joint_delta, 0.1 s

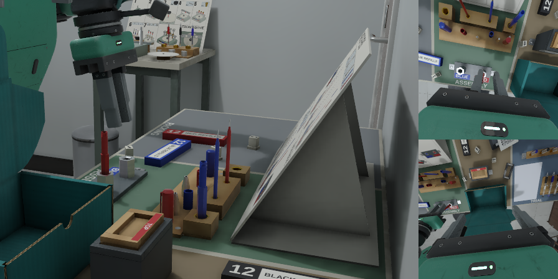R joints 150 70 -123 112 -63 106 -140, 442 -409 1140, 0 0 -100, 0 -100 0, 110. L joints 102 -4 -92 102 90 -87 104, 425 -164 958, 21 -1 -98, -4 -100 0, 24. Torso joints 552. Camera 737 -879 1156, -22 93 -28, 97 25 4

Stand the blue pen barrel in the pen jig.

L490483498401494501419500
